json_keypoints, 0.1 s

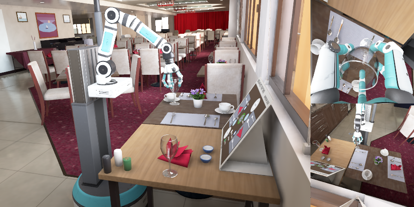R 531 66 268, 17 1 -98, -86 48 -14, 73, tips 0 -47 146, 43 -14 146, 25 35 146, -26 35 146, -43 -13 146. Base. Camera 885 -1552 659, -28 91 -30, 96 28 -4
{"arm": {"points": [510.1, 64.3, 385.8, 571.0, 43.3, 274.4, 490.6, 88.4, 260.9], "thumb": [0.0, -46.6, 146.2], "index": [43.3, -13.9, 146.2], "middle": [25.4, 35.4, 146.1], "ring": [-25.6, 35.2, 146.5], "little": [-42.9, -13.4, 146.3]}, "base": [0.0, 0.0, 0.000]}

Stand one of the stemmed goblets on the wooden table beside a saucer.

{"arm": {"points": [512.4, 115.4, 390.8, 567.9, 105.6, 277.9, 496.6, 135.6, 267.2], "thumb": [0.0, -36.5, 143.4], "index": [27.5, -8.8, 141.6], "middle": [17.1, 22.9, 141.6], "ring": [-15.9, 23.9, 142.4], "little": [-27.9, -6.9, 142.3]}, "base": [-0.1, -0.2, 0.000]}
